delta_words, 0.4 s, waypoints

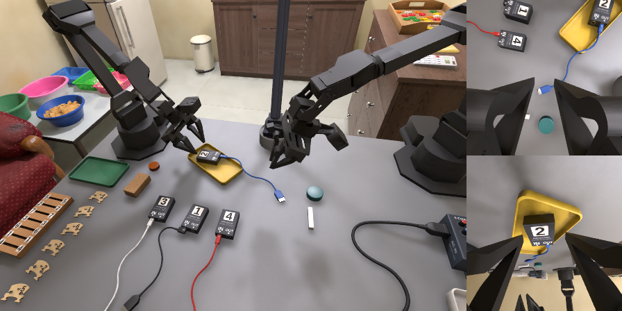R -144 510 604, 55 81 -19, 35 -2 94, 55. L 70 430 433, -40 92 -1, 9 6 99, 26. Camera 563, -5 68 73, 100 7 0

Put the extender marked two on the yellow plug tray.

R left 50 up 52 away 13 tipleft 1 close 1 L right 0 tipaway 0
